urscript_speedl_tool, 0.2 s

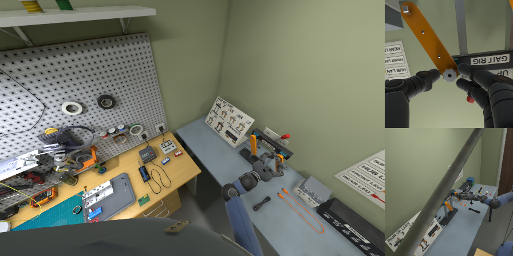R 493 684 379, 86 6 51, -50 -19 85, 30, tips 0 -27 176, 15 25 178, -15 25 178. Base. Camera 959, 0 73 69, 100 0 0

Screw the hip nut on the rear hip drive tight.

speedl(in_tool([-0.004, 0.001, -0.004, -0.01, -0.01, -1.77]), a=5)
rq_move(205)
set_thumb([0.000, 0.000, 0.000])
set_index([0.000, 0.000, 0.000])
set_middle([0.000, 0.000, 0.000])
set_base([0.000, 0.000, 0.00])
